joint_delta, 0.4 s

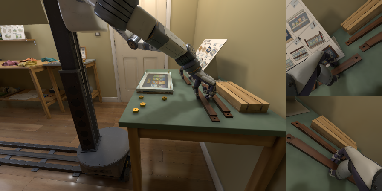R joints 51 49 -82 77 31 -41 67, 612 -341 817, 0 1 -100, 98 -20 -1, 23, tips 15 27 124, 24 65 126, 6 65 126, -10 40 66, -22 39 60. L joints 42 -1 -54 56 8 -56 42, 647 -39 828, 0 0 -100, -99 16 0, 32, tips 15 -24 124, 24 -70 126, 6 -70 126, -10 -41 66, -21 -39 60. Torso joints 809. Base. Camera 299 -889 1078, 5 92 -40, 100 -6 -3

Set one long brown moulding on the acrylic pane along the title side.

R500501500501500499500482t503527490i498485495m499487495r500500495l501501496 L503498485478503522511499t500500501l500500500 B500500500
